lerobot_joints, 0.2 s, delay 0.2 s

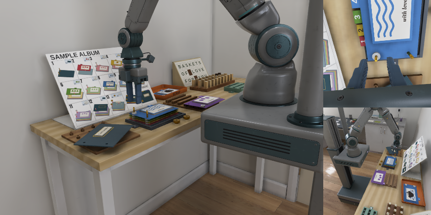R joints -33 34 -21 114 21 35 93, 502 128 88, 0 1 -100, -100 9 0, 34. Torso joints 510. Base. Camera -169 797 338, 60 -74 -29, -78 -62 -4
{"j1.pos": -32.7, "j2.pos": 33.9, "j3.pos": -20.7, "j4.pos": 114.2, "j5.pos": 20.5, "j6.pos": 35.3, "j7.pos": 93.3, "grip.pos": 31, "t1.pos": 510.0, "forward.pos": 0.0, "left.pos": 0.0, "turn_left.pos": 0.0}

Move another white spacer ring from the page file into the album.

{"j1.pos": -27.2, "j2.pos": 27.9, "j3.pos": -21.2, "j4.pos": 124.6, "j5.pos": 20.0, "j6.pos": 30.7, "j7.pos": 85.9, "grip.pos": 31, "t1.pos": 510.0, "forward.pos": 0.0, "left.pos": 0.0, "turn_left.pos": 0.0}
